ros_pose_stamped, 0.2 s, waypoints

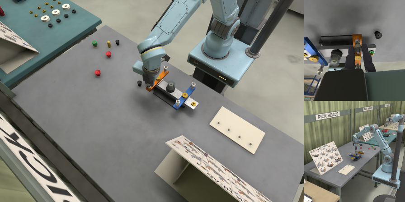R 577 -72 110, 0 0 -100, 17 -99 0, 16. Base. Camera 951 228 775, -40 -31 -86, -63 78 1
pose: {position: {x: 0.5771, y: -0.0719, z: 0.1100}, orientation: {x: 0.996, y: 0.085, z: -0.002, w: 0.001}}
gripper: {position: 0.0164}
base: {forward: 0.0000, left: 0.0000, turn_left: 0.000}

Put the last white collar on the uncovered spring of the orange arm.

pose: {position: {x: 0.5769, y: -0.0696, z: 0.1100}, orientation: {x: 0.996, y: 0.085, z: -0.002, w: 0.001}}
gripper: {position: 0.0276}
base: {forward: 0.0000, left: 0.0001, turn_left: 0.000}
